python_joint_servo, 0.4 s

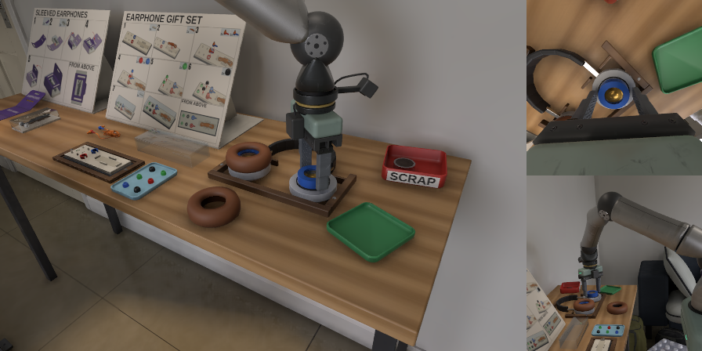R joints 14 61 -40 80 43 55 157, 523 -381 43, 0 0 -100, -67 -74 0, 66. Torso joints 500. Camera 29 -608 374, 70 48 -53, 53 -84 -6
arm.servo_j([0.252, 1.064, -0.699, 1.395, 0.756, 0.960, 2.745])
arm.gripper.move(0.066)
torso.move(0.500)

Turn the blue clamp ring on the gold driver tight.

arm.servo_j([0.264, 1.055, -0.676, 1.397, 0.733, 0.948, 2.641])
